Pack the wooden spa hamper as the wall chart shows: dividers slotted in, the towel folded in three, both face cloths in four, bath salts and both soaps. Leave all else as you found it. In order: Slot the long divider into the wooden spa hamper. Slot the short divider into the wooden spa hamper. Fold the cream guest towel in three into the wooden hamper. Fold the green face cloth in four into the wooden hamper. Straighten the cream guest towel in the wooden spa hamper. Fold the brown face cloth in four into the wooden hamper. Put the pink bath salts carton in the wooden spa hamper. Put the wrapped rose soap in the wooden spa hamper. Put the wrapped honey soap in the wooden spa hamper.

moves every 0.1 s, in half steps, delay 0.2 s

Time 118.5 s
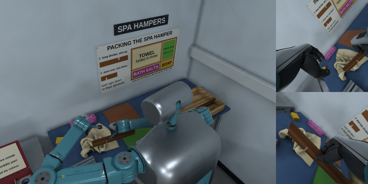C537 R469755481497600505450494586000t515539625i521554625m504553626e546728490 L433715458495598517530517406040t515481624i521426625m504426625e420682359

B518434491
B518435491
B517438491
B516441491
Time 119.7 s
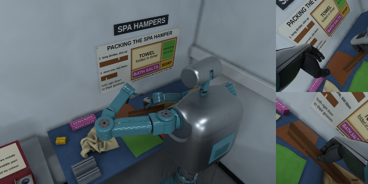C537 R521755543497600505456494590000t515539625i521554625m504553626e598728546 L484715523496598517523517404040t515481624i521426625m504426625e463682424

B501495500
hold
hold
hold
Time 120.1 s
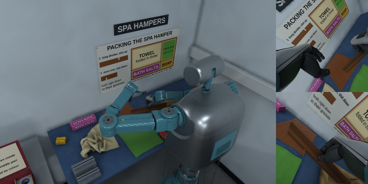C537 R523755545497600505456494590000t515539625i521554625m504553626e601728548 L486715525496598517523517404040t515481624i521426625m504426625e465682427

hold
hold
hold
R509500509500494500500
R523500521500486500500
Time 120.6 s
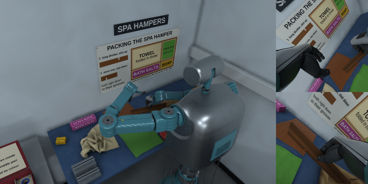C537 R523755545498600505456494590000t515539625i521554625m504553626e601728548 L486715525496598517523517404040t515481624i521426625m504426625e465682427

R542500542500472500500
R560500561500460500500
R578500578500448500500e635484576
R589502587498440500500e655468572
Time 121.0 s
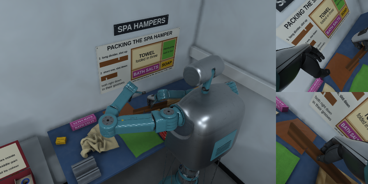C537 R530755551497600505443494582000t515539625i521554625m504553626e614728557 L486715525496598517523517404040t515481624i521426625m504426625e465682427

R594500592498438500500e660454557
R594498590498438500500e650442539
R595498588500438500500e634434525
R597500584500438500500 L500502500
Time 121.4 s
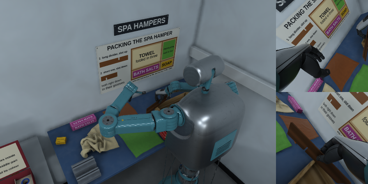C537 R549756569495600503414495551000t515539625i521554625m504553626e647719569 L486715525496598517523517404040t515481624i521426625m504426625e465682427

R603500573498442500500 L499508504
R609502558498446502500 L501516508498502500500
R617502541498450502500 L500530514494504499500
R623504528500454500500 L501542522494506499500
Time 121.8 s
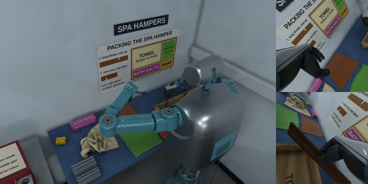C537 R570756585495600501401495509000t515539625i521554625m504553626e669706569 L486716526496598517523517404040t515481624i521426625m504426625e465682427

R626508520498454500500 L500554528492506499500
R629508518498454500500 L501562533492506499500
R629508518498454498500 L501566535492508499500
R627508516498454498500 L501566535490508499500
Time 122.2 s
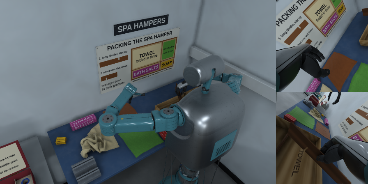C537 R596757590494600499403493475000t515539625i521554625m504553626e684700563 L486726531497599512519512403040t515481624i521426625m504426625e464686435

R617512515498456498500 L499566534490506499500
R603514515498462498500 L499564534492506499500
R577518513498470498500 L500560530492508499500e505516539
R553518512498478498500 L500550526494506499500
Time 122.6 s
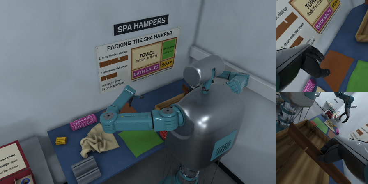C537 R622759593494600497416494446000t515539625i521554625m504553626e689697560 L486740538499600505514505401040t515481624i521426625m504426625e465692444

R531516506498486498500 L501534518496504499500
R516512504 L501522510
L499510504
L500502502500500500500
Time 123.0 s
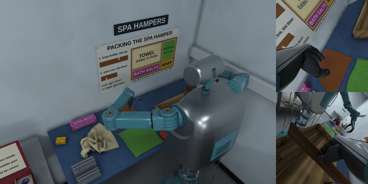C537 R632762595495600496424494435000t515539625i521554625m504553626e689698560 L487750543500600500510500400040t515481624i521426625m504426625e466694450

L500500500
hold
hold
hold
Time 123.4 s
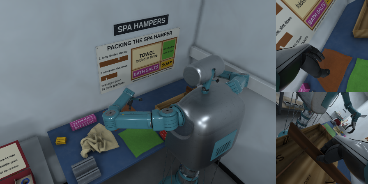C537 R632762595496600496424494435000t515539625i521554625m504553626e688698560 L487750543500600500510500400040t515481624i521426625m504426625e466694450

hold
hold
R498500500
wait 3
R498502500500500498500
R496506497501500496500
R496510497501500494500
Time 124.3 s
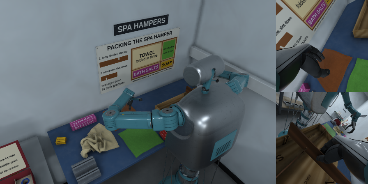C537 R632762595496600496424494435000t515539625i521554625m504553626e688698560 L487750543500600500510500400040t515481624i521426625m504426625e466694450

R496514499499500492500
R496518499
R498520502500500498500
R498516502502500500500
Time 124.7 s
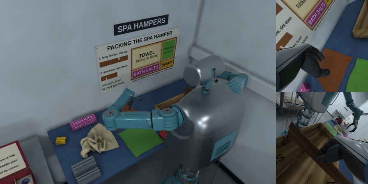C537 R631765595500600496424498435000t515539625i521554625m504553626e687700561 L487750543500600500510500400040t515481624i521426625m504426625e466694450

R500510500504500503500
R500510498504500503500
R502510498504500503500
R502512498
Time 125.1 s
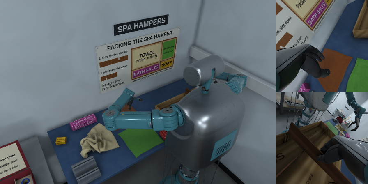C537 R631768595500600497424498435000t515539625i521554625m504553626e687700561 L487750543500600500510500400040t515481624i521426625m504426625e466694450

R500510498
hold
R500502500
hold
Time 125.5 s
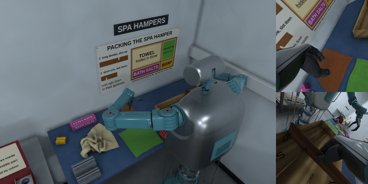C537 R631770595499600499424498435000t515539625i521554625m504553626e687701561 L487750543500600500510500400040t515481624i521426625m504426625e466694450

hold
Rt499512496i500494498m500494497
R500500500500500502500t501520492i499488495m500491495
R502502500497500504500t502527487i499483492m501488493
